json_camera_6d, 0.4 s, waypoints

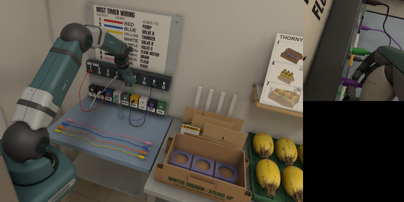R -156 -116 1259, -41 21 89, 58 81 8, 5, tips 17 32 107, 18 61 108, 6 43 72. Camera 779, 9 -85 -52
{"arm": {"position": [-0.156, -0.116, 1.259], "rotation": [0.704, -0.547, 0.454, 0.580, 0.811, 0.078], "gripper": 0.005, "thumb": [0.017, 0.032, 0.107], "index": [0.018, 0.061, 0.108], "middle": [0.006, 0.043, 0.072]}}

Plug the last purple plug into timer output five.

{"arm": {"position": [-0.158, -0.114, 1.254], "rotation": [0.704, -0.546, 0.454, 0.580, 0.811, 0.078], "gripper": 0.009, "thumb": [0.018, 0.031, 0.106], "index": [0.018, 0.065, 0.108], "middle": [0.006, 0.044, 0.075]}}
